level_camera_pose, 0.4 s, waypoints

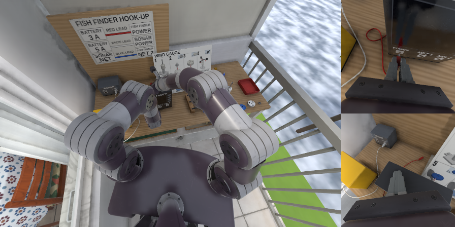R -126 603 516, -58 70 43, 59 -1 81, 0. L -127 757 429, -19 74 65, 96 -1 29, 12. Base. Camera 806, 0 87 49, 100 0 0
R468651379442570543559499581000 L468689357481574565596499529012 B500500500

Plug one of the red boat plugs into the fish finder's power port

R468652379443570542559500581000 L468689360481574565596500529000 B500500499
